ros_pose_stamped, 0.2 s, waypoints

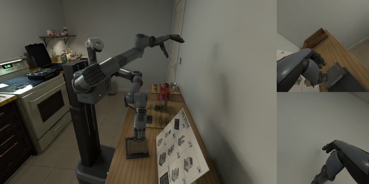R 634 26 607, 71 29 -64, 59 24 77, 96, tips 17 -13 122, 29 106 124, 6 107 125, -18 107 121. L 504 -319 151, -1 -2 -100, -29 96 -1, 27, tips 17 -25 123, 25 -69 125, 6 -69 125, -15 -69 121. Camera 667 -893 710, -25 87 -42, 96 28 2
right_pose: {position: {x: 0.6337, y: 0.0257, z: 0.6069}, orientation: {x: 0.505, y: 0.751, z: 0.352, w: 0.239}}
right_gripper: {position: 0.0960}
right_thumb: {thumb_x: 0.0166, thumb_y: -0.0129, thumb_z: 0.1217}
right_index: {index_x: 0.0290, index_y: 0.1057, index_z: 0.1236}
right_middle: {middle_x: 0.0056, middle_y: 0.1066, middle_z: 0.1247}
right_ring: {ring_x: -0.0180, ring_y: 0.1069, ring_z: 0.1212}
left_pose: {position: {x: 0.5037, y: -0.3192, z: 0.1513}, orientation: {x: 0.144, y: -0.989, z: 0.007, w: 0.008}}
left_gripper: {position: 0.0268}
left_thumb: {thumb_x: 0.0166, thumb_y: -0.0253, thumb_z: 0.1235}
left_index: {index_x: 0.0255, index_y: -0.0686, index_z: 0.1246}
left_middle: {middle_x: 0.0056, middle_y: -0.0686, middle_z: 0.1246}
left_ring: {ring_x: -0.0146, ring_y: -0.0692, ring_z: 0.1209}

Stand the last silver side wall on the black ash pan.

right_pose: {position: {x: 0.6338, y: 0.0257, z: 0.6068}, orientation: {x: 0.505, y: 0.751, z: 0.352, w: 0.239}}
right_thumb: {thumb_x: 0.0167, thumb_y: -0.0127, thumb_z: 0.1215}
right_index: {index_x: 0.0288, index_y: 0.1057, index_z: 0.1237}
right_middle: {middle_x: 0.0056, middle_y: 0.1068, middle_z: 0.1247}
right_ring: {ring_x: -0.0179, ring_y: 0.1071, ring_z: 0.1212}
left_pose: {position: {x: 0.5038, y: -0.3193, z: 0.1541}, orientation: {x: 0.144, y: -0.990, z: 0.006, w: 0.009}}
left_gripper: {position: 0.0277}
left_thumb: {thumb_x: 0.0166, thumb_y: -0.0242, thumb_z: 0.1235}
left_index: {index_x: 0.0256, index_y: -0.0687, index_z: 0.1246}
left_ring: {ring_x: -0.0149, ring_y: -0.0696, ring_z: 0.1208}
